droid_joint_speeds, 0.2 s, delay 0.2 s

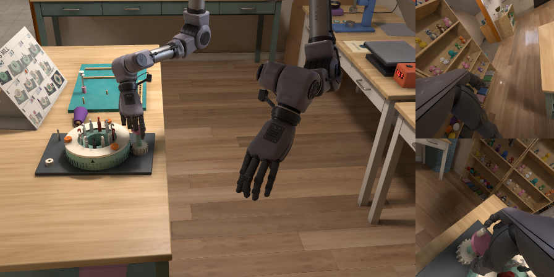R joints -5 0 99 30 -74 -58, 394 -184 106, -1 -1 -100, 57 82 -2, 44, tips 15 6 124, 24 86 126, 5 44 74, -11 40 66, -27 38 59. L joints 24 25 91 25 -78 0, 592 424 327, 0 0 -100, -100 0 0, 96, tips 15 12 123, 26 -105 124, 5 -106 125, -16 -106 122, -40 -102 103. Torso joints 787. Base. Camera 1295 816 947, -66 -51 -55, -62 78 3

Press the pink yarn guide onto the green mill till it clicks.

[-0.22, 0.67, 0.50, 0.53, -0.06, 0.41, 0.55, 0.000, 0.000, 0.000, 0.000, 0.000, 0.000, 0.000, 0.000, 0.000, 0.000, 0.000, 0.000, 0.000, 0.000, 0.000, -0.01, 0.00, 0.01, 0.00, 0.00, 0.00, 0.00, 0.000, 0.000, 0.000, 0.000, 0.000, 0.000, 0.000, 0.000, 0.000, 0.000, 0.000, 0.000, 0.000, 0.000, 0.000, -0.001, 0.000, 0.000, 0.00]
